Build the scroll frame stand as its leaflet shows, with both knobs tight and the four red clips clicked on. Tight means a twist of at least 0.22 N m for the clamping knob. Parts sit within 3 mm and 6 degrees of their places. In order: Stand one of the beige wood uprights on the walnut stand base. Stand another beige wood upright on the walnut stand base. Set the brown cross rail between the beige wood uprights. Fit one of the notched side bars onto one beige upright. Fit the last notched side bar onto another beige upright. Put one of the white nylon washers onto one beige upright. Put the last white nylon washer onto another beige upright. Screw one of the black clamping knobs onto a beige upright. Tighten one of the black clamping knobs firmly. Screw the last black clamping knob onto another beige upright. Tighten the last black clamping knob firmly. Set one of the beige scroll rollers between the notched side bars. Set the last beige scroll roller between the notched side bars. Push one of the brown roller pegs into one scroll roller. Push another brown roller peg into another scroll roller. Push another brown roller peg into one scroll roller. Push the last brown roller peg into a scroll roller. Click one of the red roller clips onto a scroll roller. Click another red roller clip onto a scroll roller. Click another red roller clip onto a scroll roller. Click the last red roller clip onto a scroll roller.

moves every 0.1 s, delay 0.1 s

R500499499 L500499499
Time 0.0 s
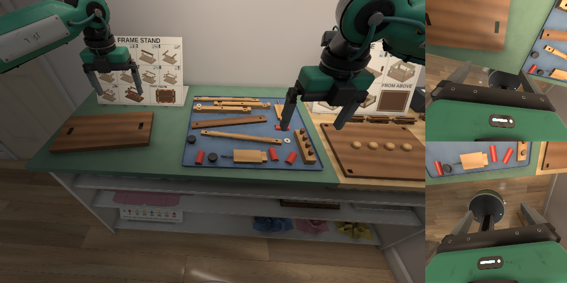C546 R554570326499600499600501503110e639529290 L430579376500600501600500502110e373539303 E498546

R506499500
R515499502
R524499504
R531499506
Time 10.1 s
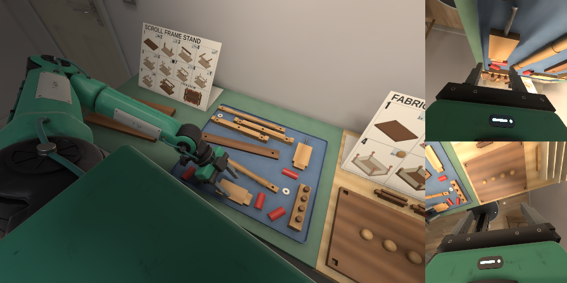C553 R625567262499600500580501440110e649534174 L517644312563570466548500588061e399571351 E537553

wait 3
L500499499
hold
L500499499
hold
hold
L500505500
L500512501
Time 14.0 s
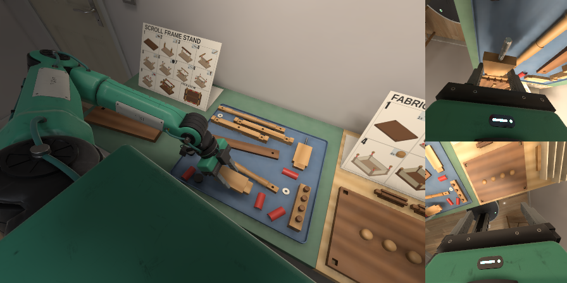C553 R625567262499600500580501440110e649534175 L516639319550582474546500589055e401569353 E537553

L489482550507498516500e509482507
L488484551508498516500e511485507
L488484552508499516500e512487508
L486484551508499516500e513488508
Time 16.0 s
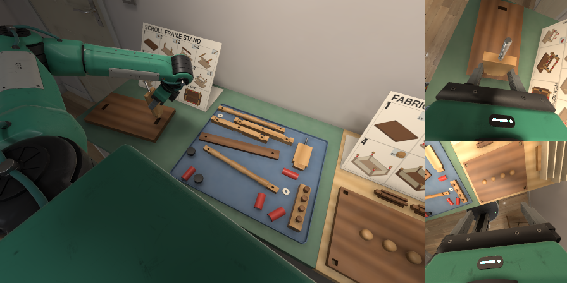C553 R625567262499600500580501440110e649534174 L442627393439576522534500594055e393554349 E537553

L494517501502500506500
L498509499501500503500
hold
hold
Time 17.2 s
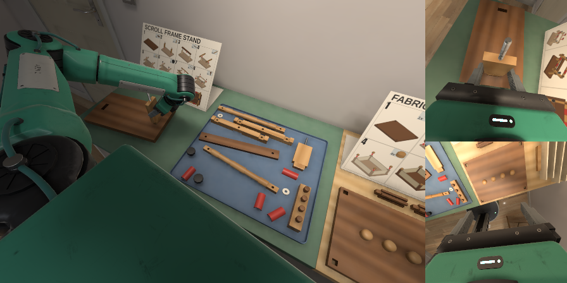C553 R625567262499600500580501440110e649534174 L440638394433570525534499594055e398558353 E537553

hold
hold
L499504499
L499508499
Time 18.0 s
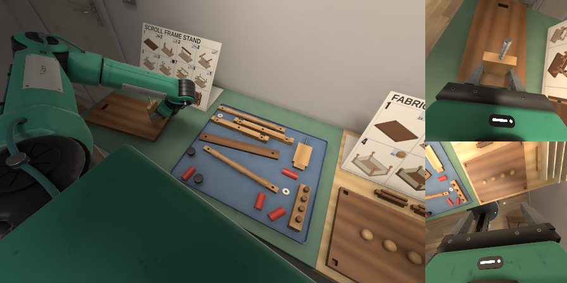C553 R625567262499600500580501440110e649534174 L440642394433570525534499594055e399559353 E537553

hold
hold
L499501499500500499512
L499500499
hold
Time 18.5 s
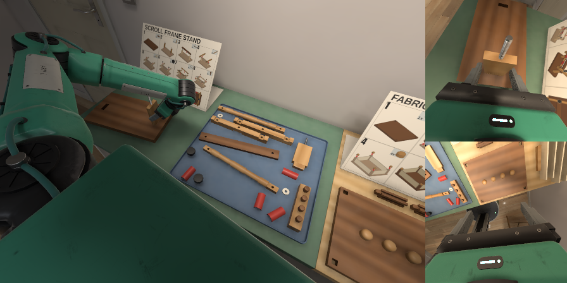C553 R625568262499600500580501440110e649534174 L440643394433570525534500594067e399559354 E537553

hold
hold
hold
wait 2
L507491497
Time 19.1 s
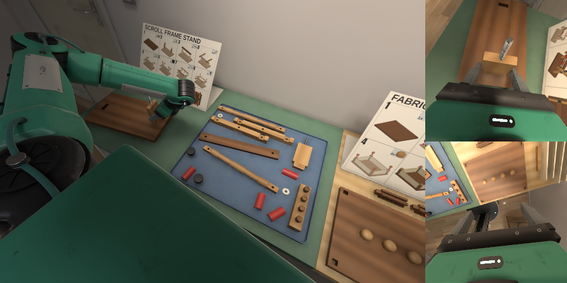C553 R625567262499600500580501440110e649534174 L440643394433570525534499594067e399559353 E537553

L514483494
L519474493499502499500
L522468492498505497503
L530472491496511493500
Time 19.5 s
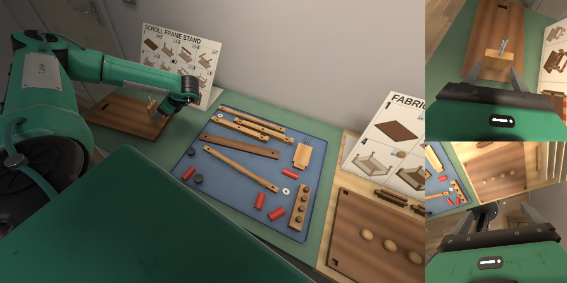C553 R625567262499600500580501440110e649534174 L445636392434571525535500594067e400558354 E537553

L539481490493516490500e503490503
L547491489492517489500
L552498488491517489500
L555502487491517490500
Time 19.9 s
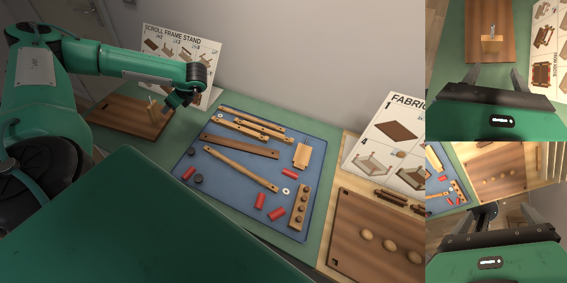C553 R625567262499600500580501440110e649534174 L462628388450581531554501584070e402554355 E537553

L555503486491517490500
L554502485491517490500
L553502485491516490500e527498512
L553503485490516491500
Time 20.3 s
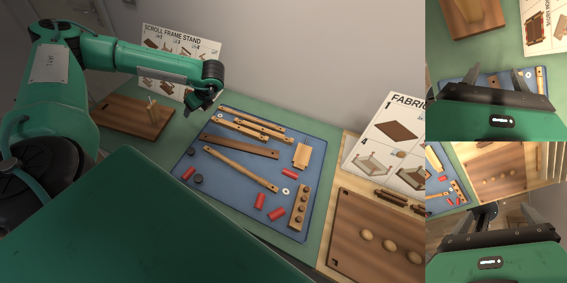C553 R625568262499600500580501440110e648534174 L485629382470591529574503567070e411555360 E537553

L554503485489517492500
L554503484488517493500
L553503484488517493500
L552503483488517494500
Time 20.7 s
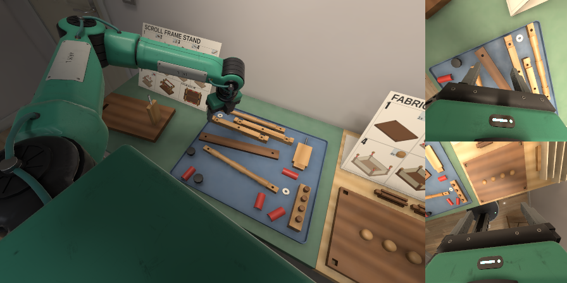C553 R625567262499600500580501440110e648534174 L509630376487597519589503546070e425555365 E537553

L551504483488516495500e542504508
Re500500502 L551504483488516496500e544506506
L551503483487517497500e546509504
L551503483487517498500
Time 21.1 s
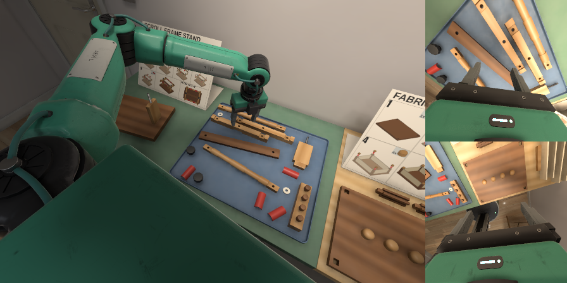C553 R625566262499600500580501440110e648533174 L532631368497600503598503522070e442556368 E537553

L550505483487517499500
L550504483487516499500
L548506483487516500500
L548505484487517501500
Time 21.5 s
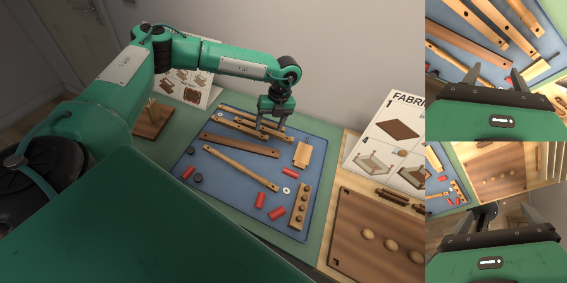C553 R625566262499600500580501440110e648533174 L554632361496598483600503496070e464561367 E537553

L547506484487517502500
L547505484488516502500
L545506484489516502500
L538508486490514502500
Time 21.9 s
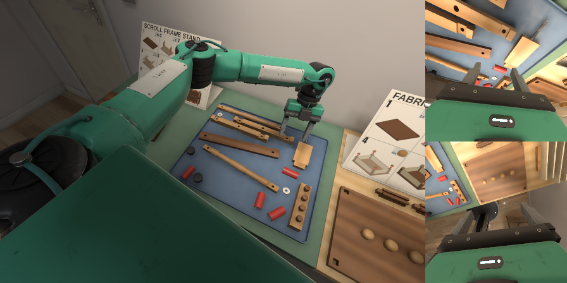C553 R624566262499600500580501440110e648533174 L575635354487593466595503470070e491568359 E537553

L528512490491512502500
L514514494494509501500
L504515497497505501500e526507474
L498509501e515503485
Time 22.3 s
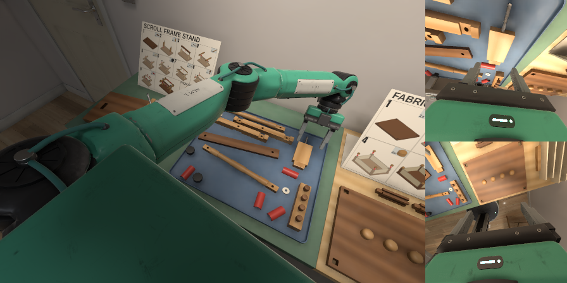C553 R624566262499600500580501440110e647533175 L588640349477587456588500453070e514573344 E537553

hold
hold
hold
hold
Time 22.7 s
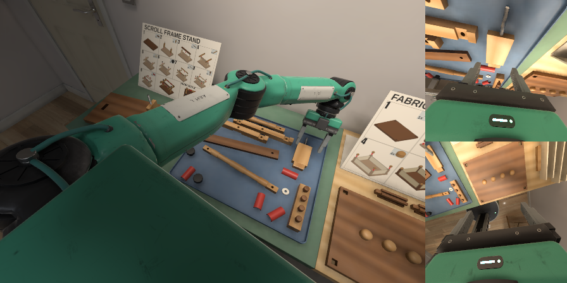C553 R624567262499600500580501440110e648533174 L589644350476586456588500452070e517575341 E537553

L498499499
L497499499
hold
hold
hold
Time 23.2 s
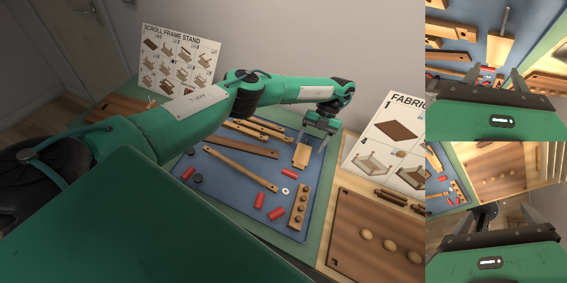C553 R624567262499600500580501440110e648533174 L588644350476587456588500452070e516575342 E537553

L497505499
L497512498
L497517498
L497518499
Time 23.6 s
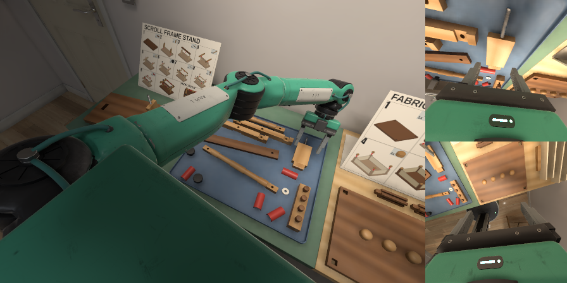C553 R624567262499600500580501440110e648533174 L588647349476586456588500452070e516577341 E537553

L497517499
L498514499
L498510499
L497507499
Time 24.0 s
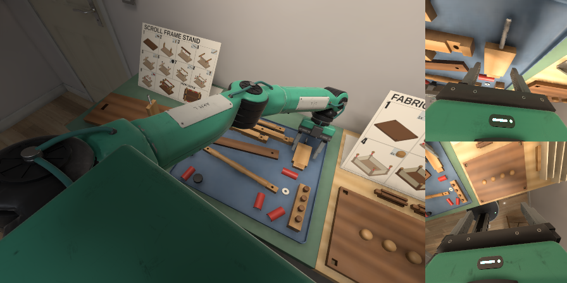C553 R624567262499600500580501440110e648533174 L588655349476586456588500452070e519581337 E537553

L497503499
L498500499
hold
L498499499500500499460
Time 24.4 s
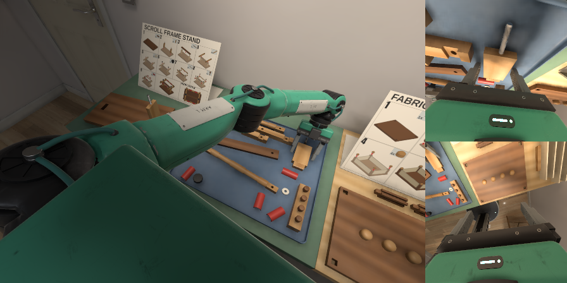C553 R624567262499600500580501440110e648533174 L588657349476586456588500452070e520582336 E537553

L497499499500500499460
L497498499500500500460
L498498499500500500490
L498498499500500500490
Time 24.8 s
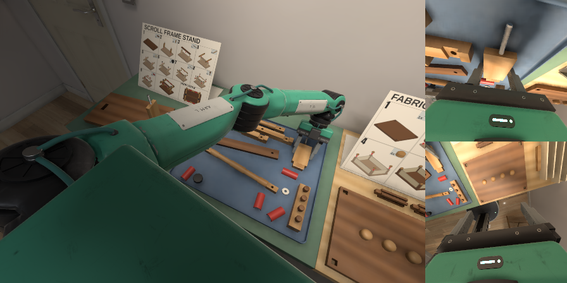C553 R624567262499600500580501440110e648533174 L588657349476587456588500452055e519582336 E537553

L498498499500500500490
hold
hold
hold
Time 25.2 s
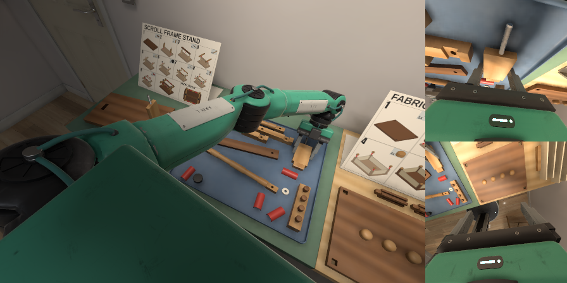C553 R624567262499600500580501440110e648533174 L588657349476586456588500452055e520582336 E537553

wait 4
L497498499
hold
hold
hold
L498487499
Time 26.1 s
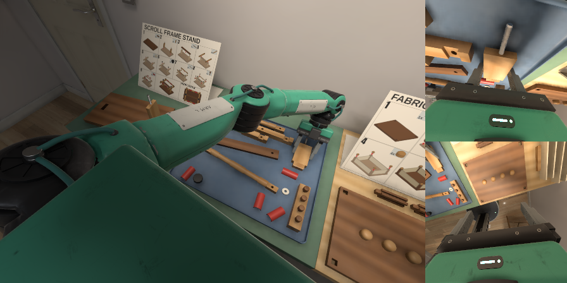C553 R624567262499600500580501440110e648533174 L588657349476586456588500452055e519582336 E537553

L498474499501499499500
L498463500503497498500
L498456500505494498500
L498449501506491497500
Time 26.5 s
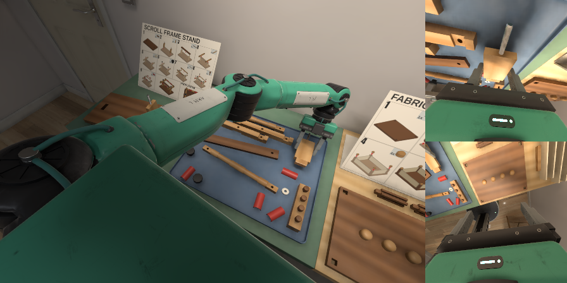C553 R624567262499600500580501440110e648533174 L588648349478588458588500453055e513577343 E537553

L496446502507490497500
L488447505508490497500
L478451508509489497500
L465460512509489498500
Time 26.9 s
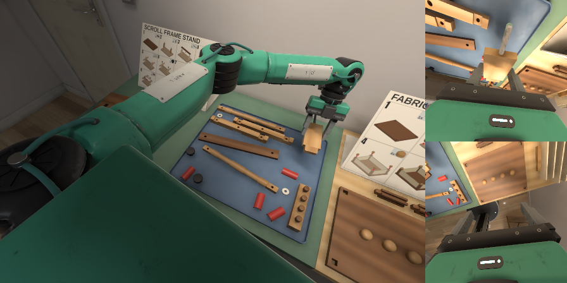C553 R624567262499600500580501440110e648533174 L586626351487593466594501466055e501564355 E537553

L456470515509489499500
L451477517509490499500
L449480517508490500500
L448480517508490500500
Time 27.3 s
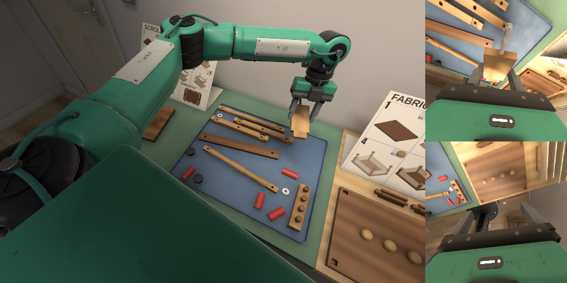C553 R624567262499600500580501440110e648533174 L569612357495598479598501482055e479554365 E537553

L448481517509491500500e449485507
L448481517509491500500e449483503
L448481518508490500500
L448481518508490500500
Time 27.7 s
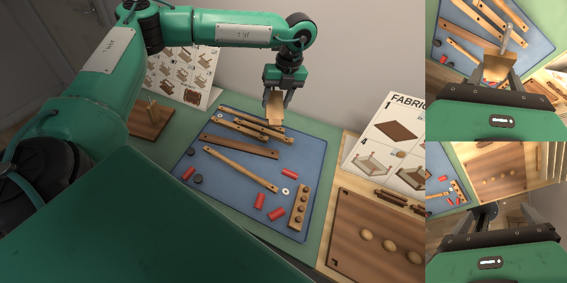C553 R625567262499600500580501440110e648533174 L548603364498600491600502497055e455546368 E537553

L448480518509490500500
L447483517509490501500
L446485517508491501500
L446488518508491502500e453495488
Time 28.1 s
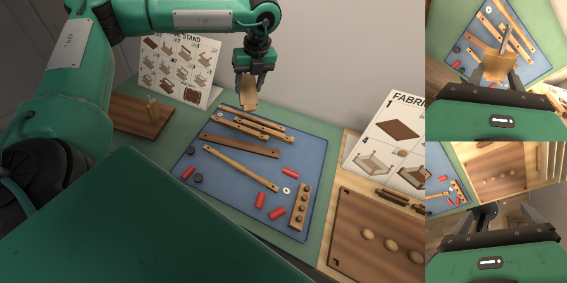C553 R625566262499600500580501440110e648533174 L525594372499600504599501512055e433542366 E537553

L446490518509490502500
L445494517509490503500
L448497515507491503500
L468498509504495502500
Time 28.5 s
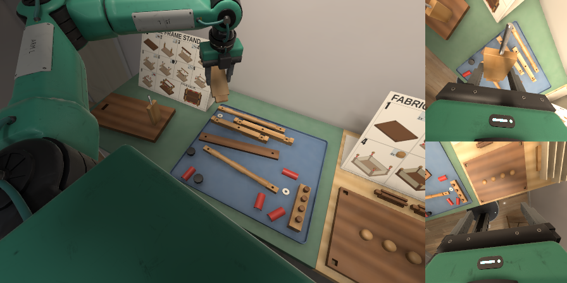C553 R625568262499600500580501440110e648534174 L502592380495598517596500527055e412543360 E537553

L489499503502498501500
hold
L502499499500500501500
hold
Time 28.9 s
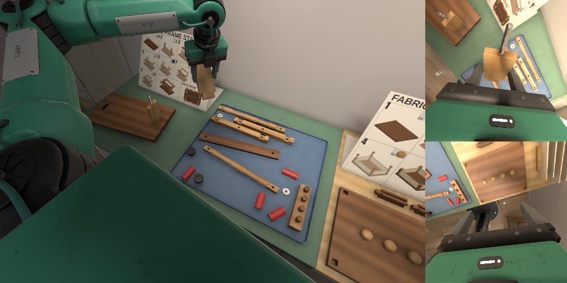C553 R625567262499600500580501440110e649533174 L494592383492598520595501532055e406544357 E537553

L495498500501499500500
L475498506504496501500
L455498513506493502500
L444499516508491503500
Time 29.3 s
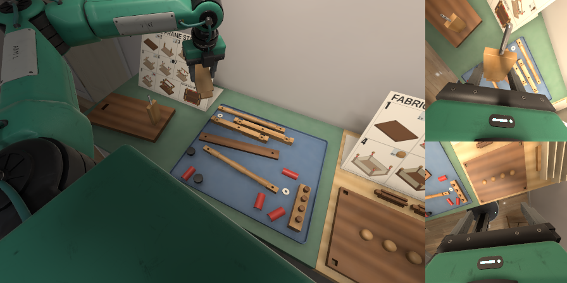C553 R625568262499600500580501440110e648533174 L490592384490597523594501534055e403544355 E537553

L443499516508490504500
L444499516508490504500
L445499516508490504500
L445501516508490505500
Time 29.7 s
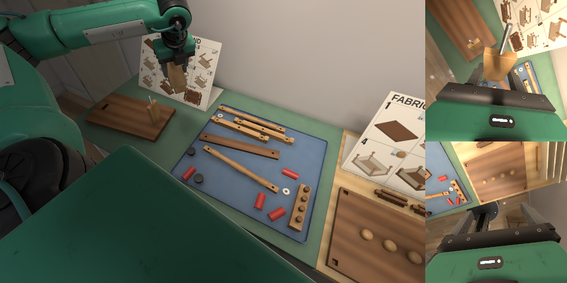C553 R625567262499600500580501440110e649534174 L466592392482593531588501547055e388549345 E537553

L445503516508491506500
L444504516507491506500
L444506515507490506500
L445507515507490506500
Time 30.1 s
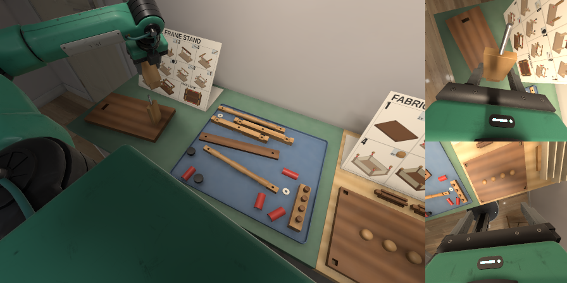C553 R625567262499600500580501440110e649534174 L442593399470588538580501559055e376553334 E537553

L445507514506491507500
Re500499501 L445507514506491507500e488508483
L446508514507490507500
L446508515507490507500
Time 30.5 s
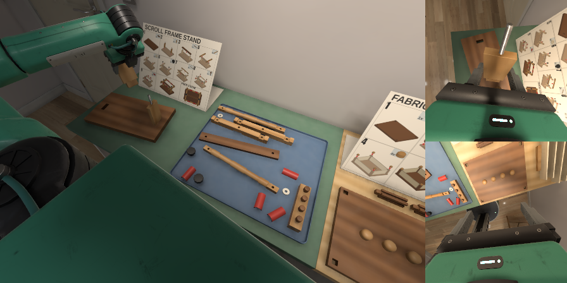C553 R625567262499600500580501440110e649533174 L418597406457580541571503571055e369555325 E537553

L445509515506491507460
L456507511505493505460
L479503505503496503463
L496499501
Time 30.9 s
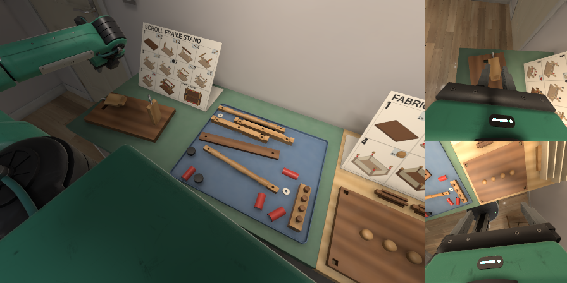C553 R625567262499600500580501440110e649533174 L395601413444573540560502580015e366556319 E537553

L502498499
L500499499500500500540
L499503499498499496540
L499509501496498491540
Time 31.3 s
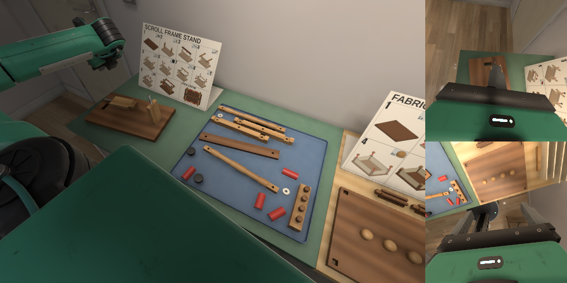C553 R625567262499600500580501440110e649533174 L394601413443571540559502580003e366556319 E537553

L499515503494496487540
L500519503492495483526
L500523504490494479500
L499525504489493476500
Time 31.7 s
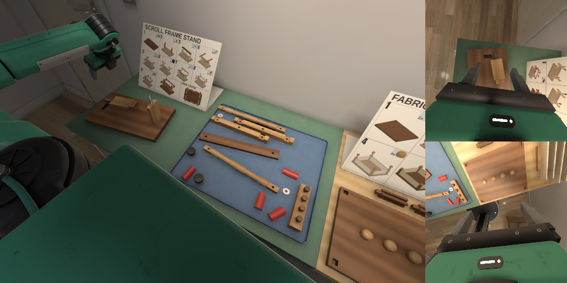C553 R625567262499600500580501440110e649533174 L394608415456584530555499584070e367556320 E537553

L499525504488493475500
L500524504488493475500
L501524505488493476500
L500524505489493476500
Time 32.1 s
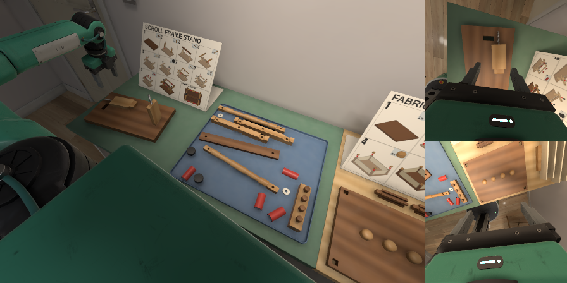C553 R625567262499600500580501440110e649533174 L394619417487599510545496589070e369555324 E537553

L501523505489493476500
L501521504489493476500
L501519504490494478500
L501518503492495481500
